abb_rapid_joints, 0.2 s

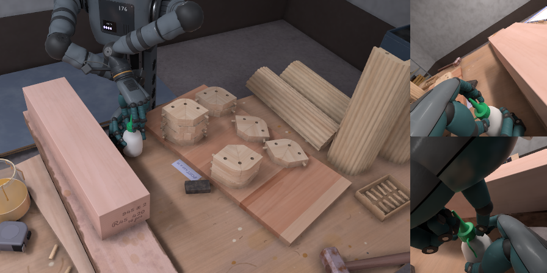R joints 80 -13 -118 94 -164 93 9, 448 171 53, 58 63 -52, 73 -68 -1, 52, tips 16 12 124, 24 78 125, 7 81 125, -10 42 56, -22 41 51. L joints 119 25 -128 122 67 -94 150, 442 169 112, 22 10 -97, -57 -80 -21, 29, tips 16 -24 124, 23 -69 126, 5 -67 125, -10 -43 56, -22 -41 51. Torso joints 644. Camera 1313 502 921, -74 -9 -67, -21 97 10
T_ROB_R: MoveAbsJ [80.5,-12.6,-117.7,93.7,-163.5,92.8,9.0], vmax, fine, tool0;
T_ROB_R: g_MoveTo 52.4;
T_ROB_R: Set_thumb [16.0,11.9,124.3];
T_ROB_R: Set_index [24.5,77.7,125.4];
T_ROB_R: Set_middle [6.7,81.0,125.0];
T_ROB_R: Set_ring [-10.4,42.2,55.8];
T_ROB_R: Set_little [-21.9,41.4,50.8];
T_ROB_L: MoveAbsJ [119.5,25.0,-128.4,122.2,67.5,-93.7,150.5], vmax, fine, tool0;
T_ROB_L: g_MoveTo 29.1;
T_ROB_L: Set_thumb [15.9,-24.2,124.2];
T_ROB_L: Set_index [23.3,-69.2,125.6];
T_ROB_L: Set_middle [5.3,-67.4,124.8];
T_ROB_L: Set_ring [-10.0,-43.1,55.8];
T_ROB_L: Set_little [-21.9,-41.4,50.8];
Set_torso [644.2];

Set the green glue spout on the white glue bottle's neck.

T_ROB_R: MoveAbsJ [80.5,-12.6,-117.7,93.6,-163.5,92.6,9.0], vmax, fine, tool0;
T_ROB_R: g_MoveTo 37.7;
T_ROB_R: Set_thumb [18.0,45.9,116.4];
T_ROB_R: Set_index [21.6,59.6,122.2];
T_ROB_R: Set_middle [5.3,63.8,120.9];
T_ROB_R: Set_ring [-10.6,42.5,55.5];
T_ROB_R: Set_little [-21.4,41.4,50.7];
T_ROB_L: MoveAbsJ [119.4,25.0,-128.4,122.2,67.4,-93.6,150.5], vmax, fine, tool0;
T_ROB_L: g_MoveTo 40.0;
T_ROB_L: Set_thumb [14.9,-19.2,124.2];
T_ROB_L: Set_index [23.3,-75.2,125.6];
T_ROB_L: Set_middle [6.3,-74.4,124.8];
T_ROB_L: Set_ring [-10.0,-42.1,57.8];
T_ROB_L: Set_little [-20.9,-39.4,53.8];
